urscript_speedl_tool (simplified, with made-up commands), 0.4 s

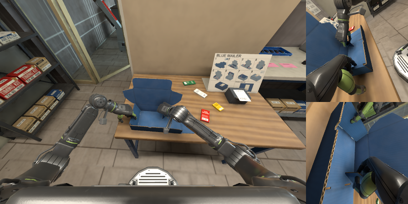R 80 585 388, 25 89 37, -82 -1 58, 0, tips 17 37 105, 19 51 108, 6 45 62, -11 43 56, -22 42 51. L -153 560 325, 0 100 1, -97 0 -24, 45, tips 15 -6 125, 14 -90 125, 5 -43 75, -10 -41 66, -21 -39 60. Base. Head 0 50. Camera 623, 0 77 64, 100 0 0

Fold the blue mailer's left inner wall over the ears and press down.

right: speedl(in_tool([0.001, 0.000, -0.001, 0.00, 0.00, 0.00]), a=5)
right: rq_move(255)
right: set_thumb([0.000, 0.000, 0.000])
right: set_index([0.000, 0.000, 0.000])
right: set_middle([0.000, 0.000, 0.000])
right: set_ring([0.000, 0.000, 0.000])
right: set_little([0.000, 0.000, 0.000])
left: speedl(in_tool([-0.030, -0.029, 0.010, -0.13, -0.01, 0.64]), a=5)
left: rq_move(161)
left: set_thumb([0.000, -0.021, -0.001])
left: set_index([0.002, -0.009, -0.001])
left: set_middle([0.003, -0.001, -0.001])
left: set_ring([0.000, 0.000, 0.000])
left: set_little([0.000, 0.000, 0.000])
set_base([0.000, 0.000, 0.000])
set_head([0.00, 0.00])
